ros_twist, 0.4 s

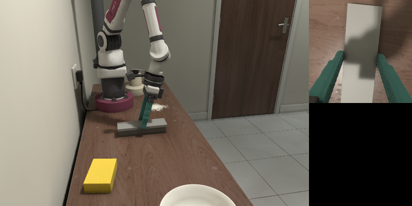R 95 -268 41, -27 -5 -96, 0 100 -5, 56. Camera 15 -1018 420, 15 91 -38, 99 -17 -1

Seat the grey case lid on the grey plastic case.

twist: {linear: {x: 0.000, y: -0.001, z: -0.007}, angular: {x: 0.08, y: 0.03, z: 0.00}}
gripper: {position: 0.048}
